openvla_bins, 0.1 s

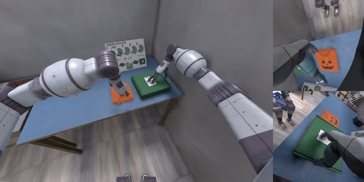R 238 -120 844, 26 57 78, -92 39 2, 119, tips 21 23 153, 37 162 134, 7 190 126. L -132 -33 610, -31 -13 94, -60 -75 -30, 119, tips 21 13 152, 30 -130 153, 6 -130 155. Base. Head 0 50. Camera 1457, 0 -64 -77

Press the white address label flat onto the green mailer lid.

128 128 128 128 128 128 255 128 128 128 128 128 128 128 129 126 128 128 128 128 128 128 255 128 128 128 128 128 128 128 128 128 128 128 128 128 128
